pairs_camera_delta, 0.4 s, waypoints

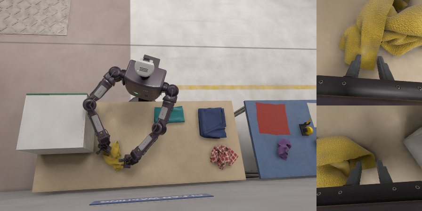R -482 412 1737, -25 57 78, -87 -49 7, 33. L -317 508 1738, -56 31 77, 4 -92 40, 35. Base. Camera 2686, 10 -33 -94

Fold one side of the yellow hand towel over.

R: position x=-6 y=+12 z=+20 | L: position x=-2 y=+4 z=+12 | base forward=+0 left=+0 turn_left=+0.0
